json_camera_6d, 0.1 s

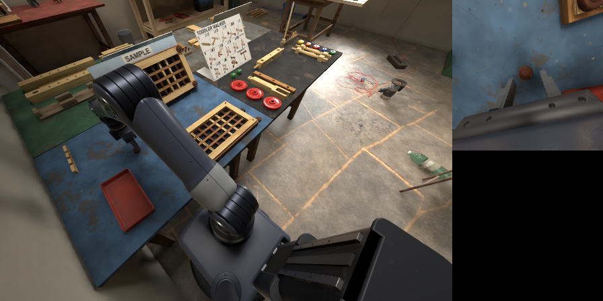R -430 -30 756, 0 57 82, 74 55 -38, 50. Base. Head -46 56. Camera 664, 0 -56 -83
{"arm": {"position": [-0.430, -0.030, 0.756], "rotation": [0.671, -0.611, 0.420, 0.741, 0.553, -0.380], "gripper": 0.050}, "base": [0.000, 0.000, 0.000], "head": [-0.809, 0.971]}

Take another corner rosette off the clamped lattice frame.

{"arm": {"position": [-0.396, -0.044, 0.733], "rotation": [0.671, -0.611, 0.420, 0.742, 0.552, -0.381], "gripper": 0.050}, "base": [0.000, 0.000, 0.000], "head": [-0.810, 0.971]}
